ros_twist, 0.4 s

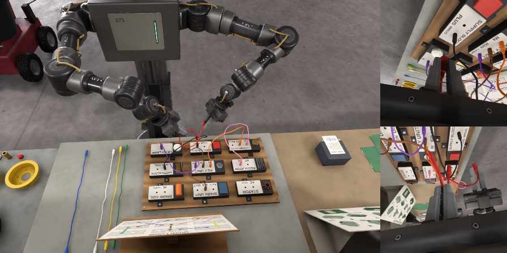R 506 179 294, -12 58 -81, -97 -25 -4, 2. L 383 286 174, 19 -50 -85, 93 35 0, 11. Base. Camera 1059 180 1032, -61 3 -79, 5 100 0

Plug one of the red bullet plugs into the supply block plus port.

right_twist: {linear: {x: 0.003, y: 0.022, z: -0.003}, angular: {x: 0.03, y: 0.09, z: -0.11}}
right_gripper: {position: 0.000}
left_twist: {linear: {x: 0.074, y: 0.002, z: -0.159}, angular: {x: 0.00, y: 0.00, z: 0.00}}
left_gripper: {position: 0.000}
cmd_vel: {linear: {x: 0.000, y: 0.000}, angular: {z: 0.000}}
